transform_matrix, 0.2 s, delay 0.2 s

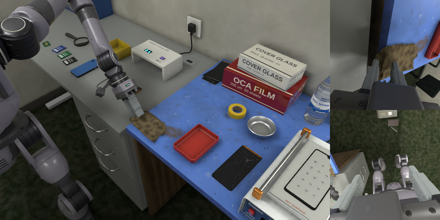R 403 11 392, 0 0 -100, 0 -100 0, 94. L 241 465 17, 62 -1 -79, 79 -3 62, 26. Camera 798 97 667, -53 48 -70, 70 71 -5
right matrix: 1.000 0.001 0.000 0.403 0.001 -1.000 0.000 0.011 0.000 0.000 -1.000 0.392; gripper: 0.094
left matrix: 0.027 0.786 0.618 0.241 1.000 -0.026 -0.010 0.465 0.008 0.618 -0.786 0.017; gripper: 0.026

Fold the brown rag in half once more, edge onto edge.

left gripper: 0.000
